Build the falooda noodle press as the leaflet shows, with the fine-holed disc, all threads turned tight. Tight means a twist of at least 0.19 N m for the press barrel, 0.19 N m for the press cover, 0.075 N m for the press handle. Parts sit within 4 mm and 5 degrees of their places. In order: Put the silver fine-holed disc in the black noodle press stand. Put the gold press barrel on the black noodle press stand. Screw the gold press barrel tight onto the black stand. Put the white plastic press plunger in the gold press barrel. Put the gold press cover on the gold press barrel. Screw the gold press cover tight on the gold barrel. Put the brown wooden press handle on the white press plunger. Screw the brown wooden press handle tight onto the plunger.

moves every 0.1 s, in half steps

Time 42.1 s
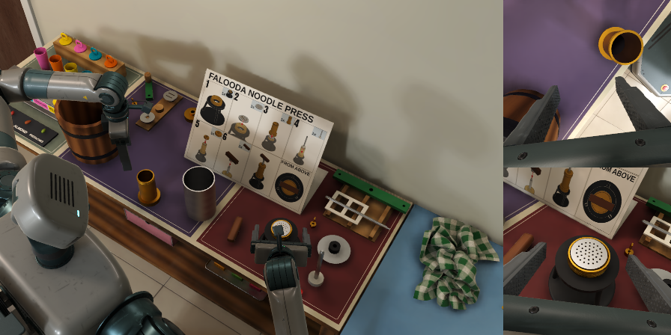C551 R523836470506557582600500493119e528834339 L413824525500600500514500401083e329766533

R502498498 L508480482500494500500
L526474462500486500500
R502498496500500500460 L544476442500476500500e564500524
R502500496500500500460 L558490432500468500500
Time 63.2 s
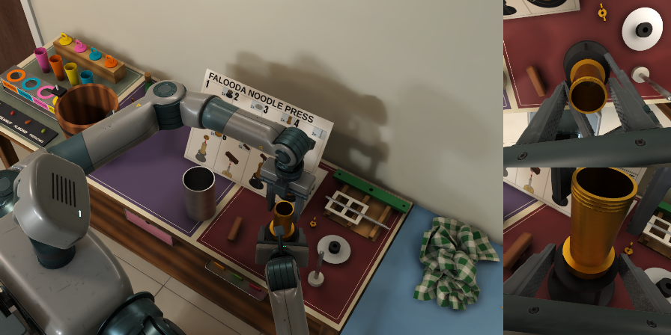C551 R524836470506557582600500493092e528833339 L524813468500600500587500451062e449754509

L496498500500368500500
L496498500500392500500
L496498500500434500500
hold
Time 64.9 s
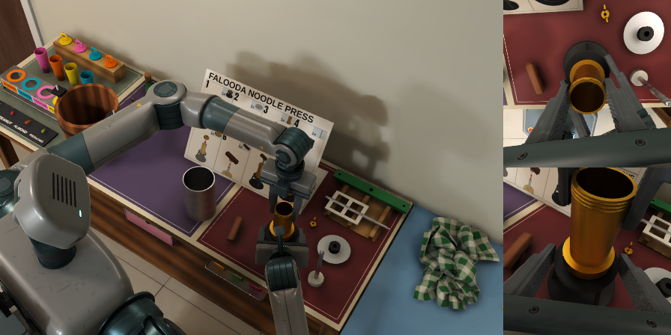C551 R524836470506557582600500492092e528834339 L524813468500600500585500447049e449754508

L494498500500634498500
L494498500500634498500
L494498500500634500500
L494498502500634500500
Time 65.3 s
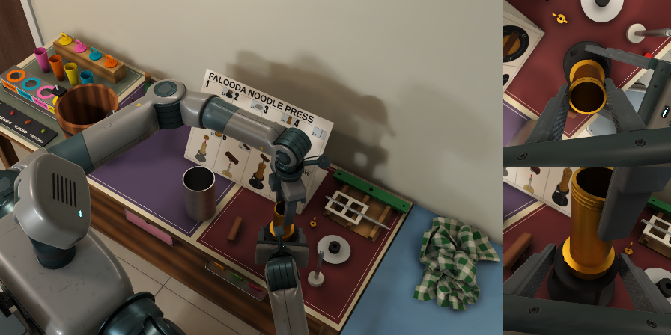C551 R524836470506557582600500493092e528834339 L524813468500600500519500402049e449753509

L494498502500634500500
L494498502500634500500
L494498504500634500500
L494498504500634500500
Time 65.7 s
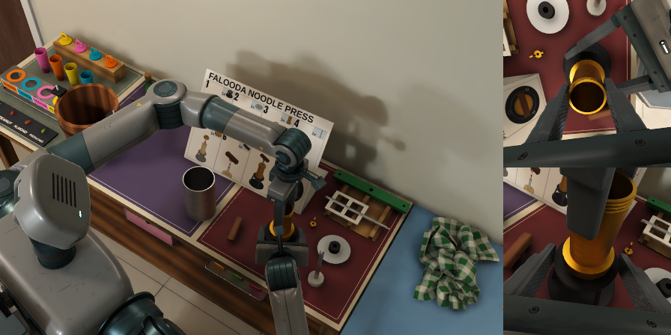C551 R524836470506557582600500493092e528834339 L524813468500600500449500414049e449753508

L494498504500634500500
L494498504500634500500
L494498504500632500500
L496498504500632500500
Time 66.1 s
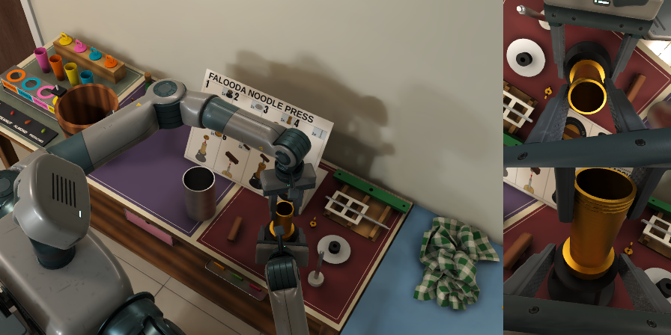C551 R524836470506557582600500493092e528833339 L524813467500600500401500489049e449753509

L496498506500634500500
L496498506500634498500
L496498506500634498500
L498498504502632498500
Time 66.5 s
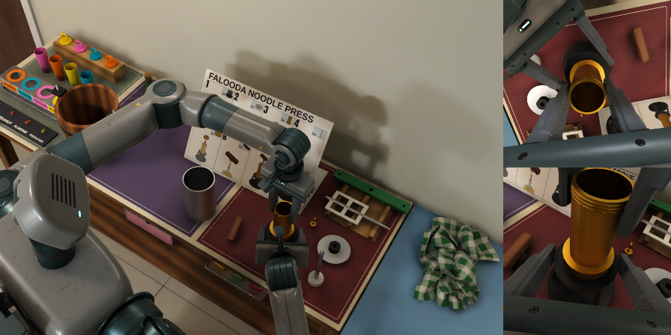C551 R524836470506557582600500493092e528833339 L523813468500600499425500566049e449753509

L498500504502634498500
L498500504502634498500
L498498504500636498500
L496498502500628500500
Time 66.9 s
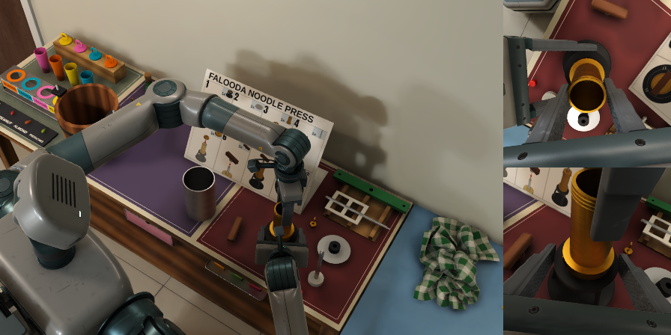C551 R524836470507557582600500492092e528834339 L524814468500600500496500600049e449752509

L496498502500590500500
L496498502500546500500
hold
hold
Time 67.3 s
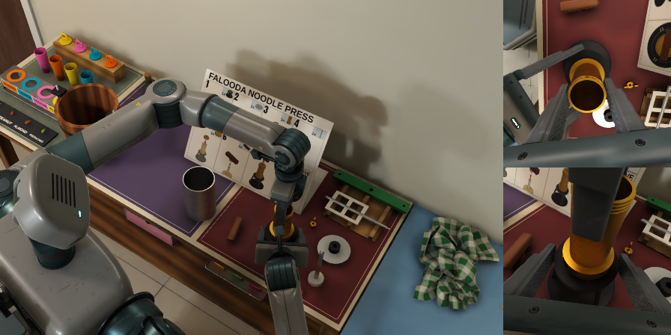C551 R524836470507557582600500492092e528834339 L524813468500600500534500594049e449752509

hold
R498496500500498500528 L496500504500502500513
hold
L496498502
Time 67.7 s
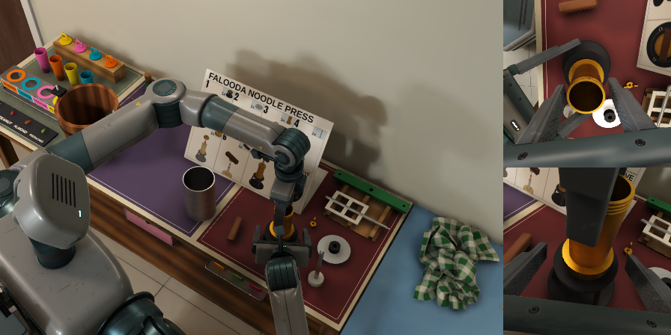C551 R524836470506557582600500492120e528833339 L524814468500600500535500594062e449752509

hold
R498498498 L496494498
R496492490 L496484498
R496482476 L496468500
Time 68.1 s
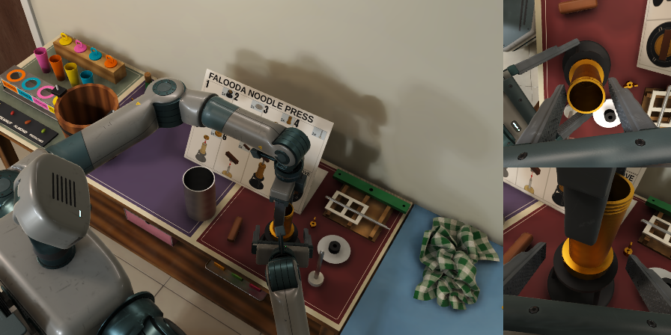C551 R524835470506557582600500493120e528833338 L523813468500600500535500594062e449752509

R494464452 L494446502
R492452436 L488434508
R490448436 L466438528
R490454454 L442454550500500498500
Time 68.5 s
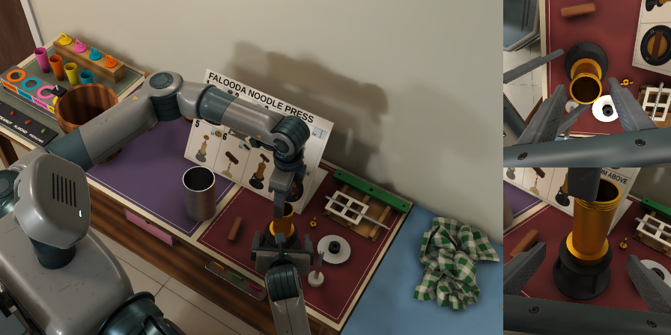C551 R523828460506557582600500493120e531829331 L522803469500600500535500594062e447746510

R492456496496502502500 L420474574502490492500
R492452534490506506500 L410488586504478484500
R492436546480514512500 L408498592508470474500e376518590
R492418532472522516500 L408502594510466468500
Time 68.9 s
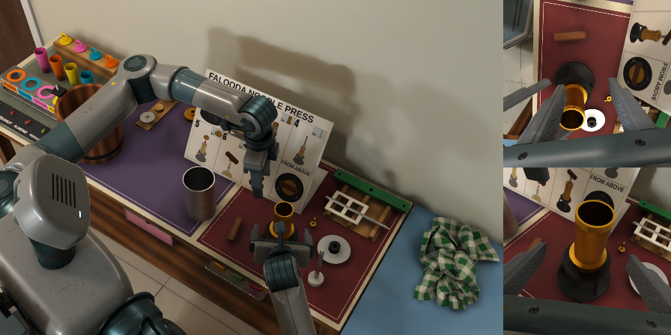C551 R522820462507562578599503489120e536826342 L507800484509599503525494597062e429746525

R498402496464530520500e566418664 L410506594512462466500
R506400458456536522477e570388642 L410506594512460466500
R524414424452540520500e578358588 L408508592508458474500
R542436406450542516460e580342530 L404510592502456484500
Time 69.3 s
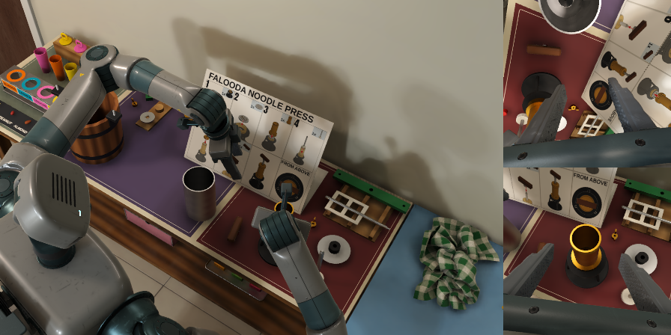C551 R523804458512580559594510467097e548809367 L491801501528595515499485599062e403750538

R564472402452544512467e572352472 L404512594498454492500
R580508410456544508490e556372438 L406514594496452496503
R586540430464540506500e538400428 L408518596494452498500
R582554454472534506500e526424434 L408520596494450498505
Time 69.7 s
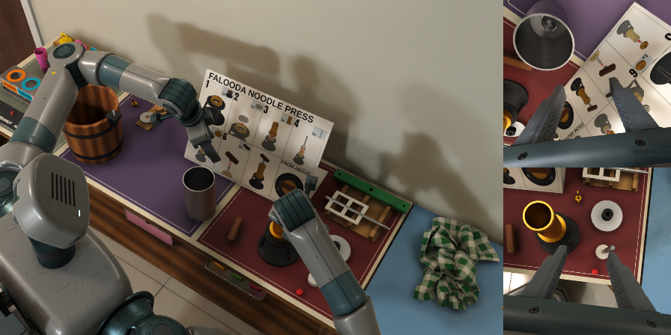C551 R536803442519593531581503442060e559785359 L474804518527594521470488594065e382753542

R562552476482522504500e518444446 L408522598494450496500
R540538490492512502500e510460464 L410520600496450496505
R520520496e504478480 L414522602496450494500
L418524604496450494505
